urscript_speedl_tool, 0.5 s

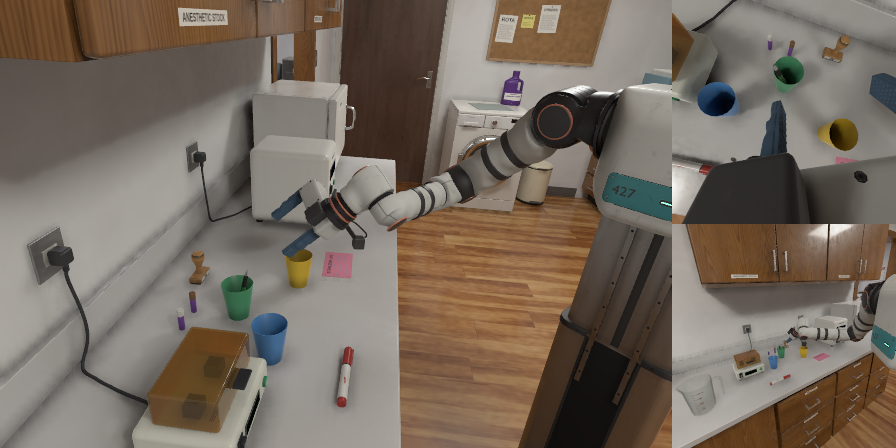R -74 425 767, -73 68 0, -32 -35 88, 96. Camera 600, 2 43 90, 100 -5 0

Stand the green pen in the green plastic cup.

speedl(in_tool([0.001, 0.002, -0.003, -0.01, -0.01, 0.01]), a=5)
rq_move(0)
